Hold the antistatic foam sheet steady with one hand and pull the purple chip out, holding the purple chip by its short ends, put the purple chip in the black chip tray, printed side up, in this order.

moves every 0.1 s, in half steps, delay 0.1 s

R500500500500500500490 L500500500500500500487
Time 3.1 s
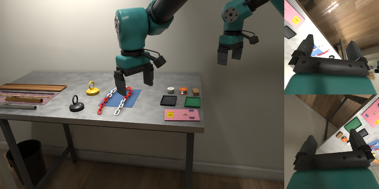C525 R589574473500600500422500437094 L492572409500600500422500437094

R494502494500502500500 L503504505501502497500
R482504488500508500484 L510508515503504493476
R463510472500516500500 L521518532506510487500
R440518456500524500489 L536528551510516479481
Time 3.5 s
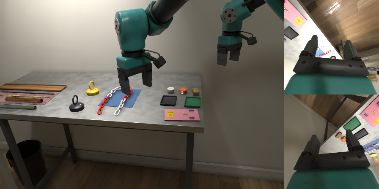C525 R587574472500600500421500439075 L493573410503600501421502439074

R428524444500530500500 L544538560513520472500
R427524443500532500489 L545538559512522471483
R426528445500532500500 L545542559512522471500
R426532445500532500489 L545544559513520472483
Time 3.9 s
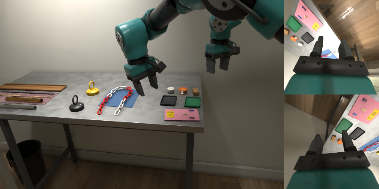C525 R573579460500600500409500457056 L502580422522597507416522451046

R429534446498532501500 L545546554513520472500
R429538446498532501489 L547548550512520471483
R433544448500532500500 L546550544512520471500
R434552450501532502496 L545556540515520471486
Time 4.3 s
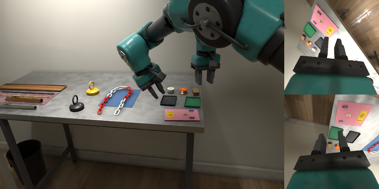C525 R557586448500600500402500481036 L512590434543590511416544467020

R448556460501528502500 L541554530514518474500
R463556472500524500500 L535550520509516477493
R477548484500520500500 L527538511507514481500
R490534492500512500500 L516526506504508488500
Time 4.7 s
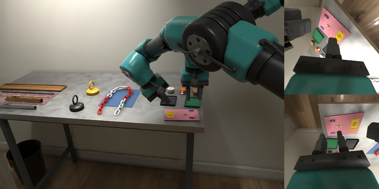C525 R545600439501600500400501505032 L522603441563577511424563485000

R496520498498506501500 L508514502503504493500
R500510500
hold
L500500500
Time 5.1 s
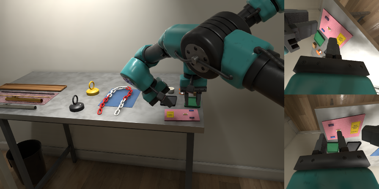C525 R544604438500600499400500509032 L524606442566574510427567489000

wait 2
L501502502
R499506498 L508510502
R499514496 L517520501
R500526493502502499500 L525536498
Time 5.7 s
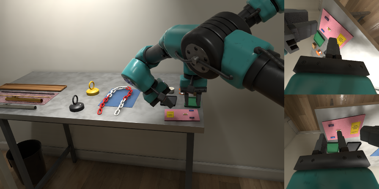C525 R544604438500600499400500509032 L524607442566574510427567488000

R502538492 L528546499
R501546494500500500500 L523542499500502500500
R501546497 L514532500
R500538500 L506524501
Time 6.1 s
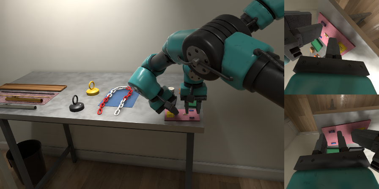C525 R544613437500600500400500510032 L530616442566574510427567489000

R500532500 L502516499
R500522500 L500510500
R500514500 L500508500
L500510500
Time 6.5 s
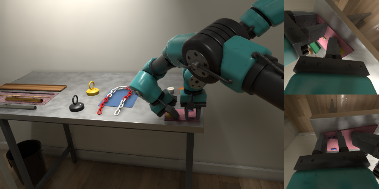C525 R544619437500600500400500510032 L530619442566574510427567489000

L500510500
R499502498 L502510499
hold
R500500500
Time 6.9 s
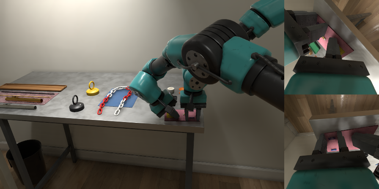C525 R544619437500600500400500510032 L530619442566574510427567489000

hold
R500500500500500500495 L503510501
L503512501
R500500500500500500495 L503514501
hold
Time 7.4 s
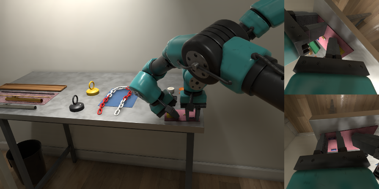C525 R544619436500600500400500510023 L530619442566574510427567489000

R498500501500500500495 L502514499
hold
R500500500500500500495
hold
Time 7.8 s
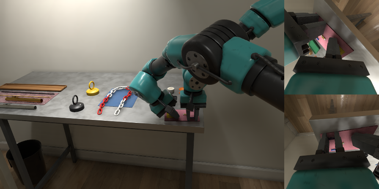C525 R544619436500600500400500510019 L530619442567574510427567489000

R500500500500500500495 L503514501
hold
R500496500
R500494500
R500490500
R500484500
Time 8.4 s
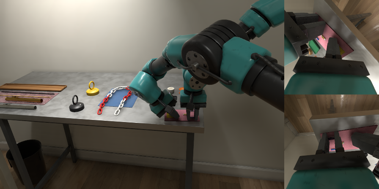C525 R544619436500600500400500510019 L530619442567574510427567489000

R500480500
R500482500
R498484501
R498488501
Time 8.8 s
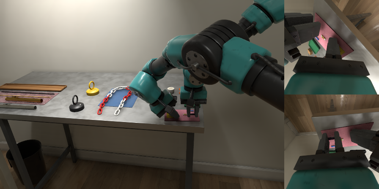C525 R544615436500600500400500510019 L530619442567574510427567489000

R500492500
hold
hold
hold
R497496514500502500500 L502502499
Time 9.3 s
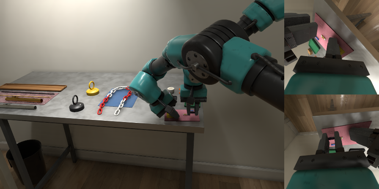C525 R544613436500600500400500510019 L530619442567574510427567489000

R494492530501504502500 L499488498
R482488553501506502500 L486472497501500504500
R469488573501506502500 L467460493500500507513
R462490584501508502500 L444454484499500510500
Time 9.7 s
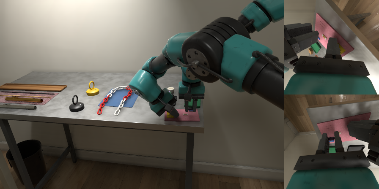C525 R542612443499600500401499512019 L529617442566575510426566489000

R458494585501508502500 L431450475498500511540
R454498580501508502500 L428446466499500513500
R455504577504508502500 L430448462499500513540
R456510567504508502500 L436452461498500511540
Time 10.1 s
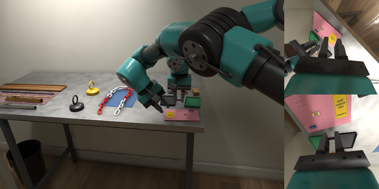C525 R533610461499600500402498518019 L516606436559580509421560488026

R462516556501506502500 L448460465499500510540
R477518534501504502500 L466472474500500507540
R488516518 L480482484498500504540
R495510508 L492492491498500501533
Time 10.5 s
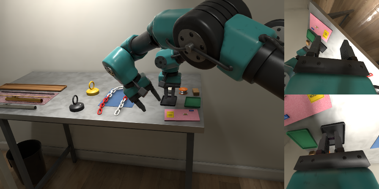C525 R525613473497600502403497523019 L504597429553584509417554488062

R499506503
hold
hold
R500500500
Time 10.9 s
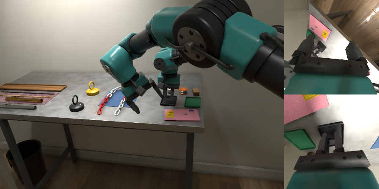C525 R524614474497600502403497523019 L503596428553585508416553487094

hold
R500502500
R500508500
R500516500
R500518500
R500518500
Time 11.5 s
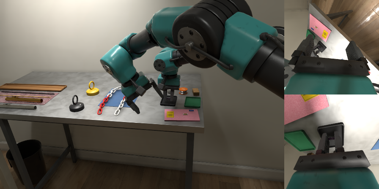C525 R524616474497600502403497523019 L503596428553585508416553487094

R500514500
R500510500
hold
hold
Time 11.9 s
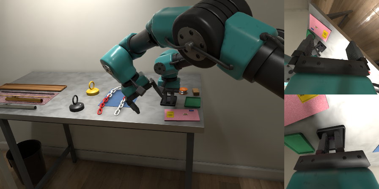C525 R524619474497600502403497523019 L503596428553585508416553487094

R500504500500500500510
R500504500500500500509
hold
hold
R500492500
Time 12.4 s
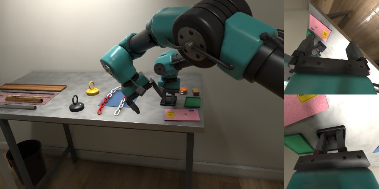C525 R524619474497600502403497523028 L503596428553585508416553487094

R500482500
R506462501500500500509
R514438500
R528424499500502500526
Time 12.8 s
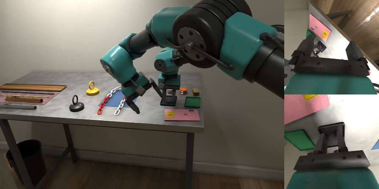C525 R525613474497600502403497523034 L503596428553585508416553487094

R541430497
R554438498500500500530
R562448500
R559460499500500500531
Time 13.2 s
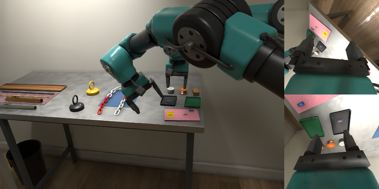C525 R535599474497600503403496523068 L503596428553585508416553487094

R542478499
R523490499 L498500501
hold
hold
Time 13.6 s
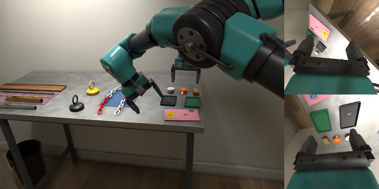C525 R543594473497600503403496523094 L503596428553585508416553487094

hold
hold
hold
hold
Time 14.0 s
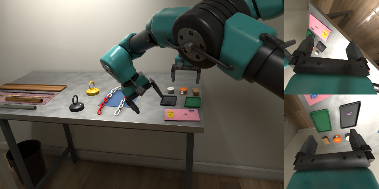C525 R543594474497600502403496523094 L503596428553585508416553487094

hold
hold
hold
hold
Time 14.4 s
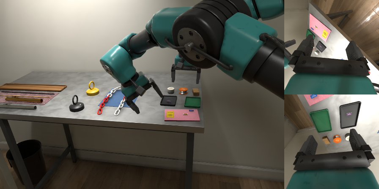C525 R543594474497600502403496523094 L503596428553585508416553487094

done
